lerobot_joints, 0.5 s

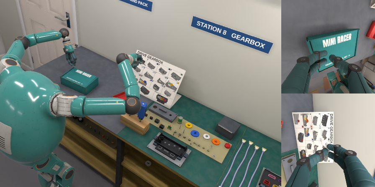R joints 78 80 -38 112 55 -68 52, 624 -286 362, 86 5 -50, 50 3 87, 0, tips 0 -8 145, 12 5 147, -12 4 146. L joints 83 64 -59 74 -70 87 -70, 550 249 145, -10 -39 -92, -10 -91 40, 4, tips 0 11 145, 12 -10 147, -12 -10 147. Torso joints 455. Base. Camera -579 -1009 1273, 67 38 -64, 55 -83 9
{"right_j1.pos": 77.6, "right_j2.pos": 79.6, "right_j3.pos": -37.5, "right_j4.pos": 112.4, "right_j5.pos": 55.0, "right_j6.pos": -67.5, "right_j7.pos": 51.8, "right_grip.pos": 0, "right_thumb_x.pos": 0.0, "right_thumb_y.pos": -7.5, "right_thumb_z.pos": 144.7, "right_index_x.pos": 11.5, "right_index_y.pos": 4.7, "right_index_z.pos": 146.6, "right_middle_x.pos": -11.5, "right_middle_y.pos": 4.2, "right_middle_z.pos": 146.4, "left_j1.pos": 83.1, "left_j2.pos": 64.1, "left_j3.pos": -59.2, "left_j4.pos": 73.7, "left_j5.pos": -70.3, "left_j6.pos": 86.9, "left_j7.pos": -69.8, "left_grip.pos": 3, "left_thumb_x.pos": 0.0, "left_thumb_y.pos": 11.1, "left_thumb_z.pos": 145.1, "left_index_x.pos": 11.5, "left_index_y.pos": -9.8, "left_index_z.pos": 146.7, "left_middle_x.pos": -11.5, "left_middle_y.pos": -9.6, "left_middle_z.pos": 146.8, "t1.pos": 455.4, "forward.pos": 0.0, "left.pos": 0.0, "turn_left.pos": 0.0}

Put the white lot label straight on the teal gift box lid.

{"right_j1.pos": 83.7, "right_j2.pos": 63.3, "right_j3.pos": -45.7, "right_j4.pos": 120.0, "right_j5.pos": 44.0, "right_j6.pos": -84.1, "right_j7.pos": 66.2, "right_grip.pos": 0, "right_thumb_x.pos": 0.0, "right_thumb_y.pos": -10.1, "right_thumb_z.pos": 144.9, "right_index_x.pos": 11.5, "right_index_y.pos": 7.0, "right_index_z.pos": 146.9, "right_middle_x.pos": -11.5, "right_middle_y.pos": 7.2, "right_middle_z.pos": 146.4, "left_j1.pos": 83.2, "left_j2.pos": 64.2, "left_j3.pos": -59.1, "left_j4.pos": 73.8, "left_j5.pos": -70.3, "left_j6.pos": 87.0, "left_j7.pos": -69.7, "left_grip.pos": 3, "left_thumb_x.pos": 0.0, "left_thumb_y.pos": 11.4, "left_thumb_z.pos": 145.2, "left_index_x.pos": 11.5, "left_index_y.pos": -10.1, "left_index_z.pos": 146.9, "left_middle_x.pos": -11.5, "left_middle_y.pos": -9.9, "left_middle_z.pos": 146.9, "t1.pos": 454.8, "forward.pos": 0.0, "left.pos": 0.1, "turn_left.pos": 0.0}
